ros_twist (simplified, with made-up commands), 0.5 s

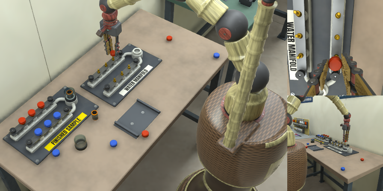R 711 99 995, -1 0 -100, 98 19 -1, 30. Base. Camera -358 1042 2297, 44 -48 -76, -74 -67 0

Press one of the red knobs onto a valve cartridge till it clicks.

twist: {linear: {x: 0.002, y: 0.005, z: -0.002}, angular: {x: 0.01, y: 0.00, z: 0.01}}
gripper: {position: 0.000}
cmd_vel: {linear: {x: 0.000, y: 0.000}, angular: {z: 0.000}}
